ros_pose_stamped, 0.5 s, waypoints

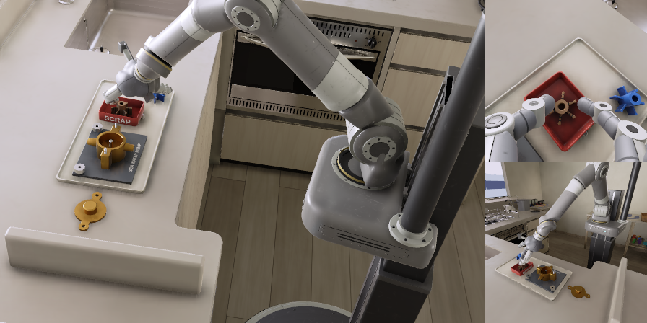R 726 -181 73, 49 -36 -80, -57 -82 3, 31, tips 0 -28 175, 30 124 157, 0 27 178, -30 124 158. Camera 110 1155 1150, 15 -74 -66, -95 -29 11
pose: {position: {x: 0.7260, y: -0.1814, z: 0.0734}, orientation: {x: 0.906, y: -0.277, z: 0.301, w: 0.108}}
gripper: {position: 0.0313}
thumb: {thumb_x: 0.0000, thumb_y: -0.0281, thumb_z: 0.1754}
index: {index_x: 0.0303, index_y: 0.1238, index_z: 0.1575}
middle: {middle_x: 0.0000, middle_y: 0.0265, middle_z: 0.1779}
ring: {ring_x: -0.0303, ring_y: 0.1238, ring_z: 0.1577}

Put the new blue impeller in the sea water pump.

pose: {position: {x: 0.6889, y: -0.2600, z: 0.0907}, orientation: {x: 0.928, y: -0.183, z: 0.314, w: 0.075}}
gripper: {position: 0.0308}
thumb: {thumb_x: 0.0000, thumb_y: -0.0287, thumb_z: 0.1753}
index: {index_x: 0.0303, index_y: 0.1240, index_z: 0.1573}
middle: {middle_x: 0.0000, middle_y: 0.0262, middle_z: 0.1778}
ring: {ring_x: -0.0303, ring_y: 0.1246, ring_z: 0.1568}
